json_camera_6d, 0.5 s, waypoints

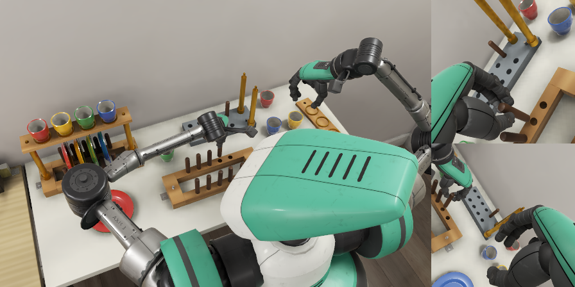R 235 -115 1073, -2 60 80, -78 -51 36, 36, tips 15 22 124, 24 72 125, 7 72 125, -10 40 66, -22 39 59. L 13 -5 1236, -1 60 80, -12 79 -60, 5, tips 15 -38 124, 24 -59 125, 6 -57 125, -10 -42 56, -22 -41 51. Base. Camera 1946, 2 -60 -80
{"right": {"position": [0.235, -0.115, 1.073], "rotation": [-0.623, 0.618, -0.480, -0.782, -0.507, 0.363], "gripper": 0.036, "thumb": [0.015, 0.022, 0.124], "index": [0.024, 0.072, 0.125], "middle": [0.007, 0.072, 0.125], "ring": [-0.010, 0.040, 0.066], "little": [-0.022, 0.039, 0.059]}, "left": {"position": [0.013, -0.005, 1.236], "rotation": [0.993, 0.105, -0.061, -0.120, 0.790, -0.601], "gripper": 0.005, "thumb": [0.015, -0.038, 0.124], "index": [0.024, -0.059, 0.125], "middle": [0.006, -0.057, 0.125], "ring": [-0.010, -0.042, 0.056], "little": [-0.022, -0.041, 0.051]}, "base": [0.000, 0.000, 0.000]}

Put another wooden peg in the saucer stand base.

{"right": {"position": [0.236, -0.115, 1.074], "rotation": [-0.623, 0.618, -0.480, -0.782, -0.507, 0.363], "gripper": 0.036, "thumb": [0.015, 0.022, 0.124], "index": [0.024, 0.072, 0.125], "middle": [0.007, 0.073, 0.125], "ring": [-0.010, 0.040, 0.066], "little": [-0.022, 0.039, 0.059]}, "left": {"position": [0.014, 0.007, 1.245], "rotation": [0.992, 0.105, -0.063, -0.121, 0.785, -0.607], "gripper": 0.000, "thumb": [0.016, -0.047, 0.121], "index": [0.022, -0.053, 0.123], "middle": [0.006, -0.053, 0.123], "ring": [-0.010, -0.044, 0.056], "little": [-0.021, -0.041, 0.051]}, "base": [0.000, 0.000, 0.000]}
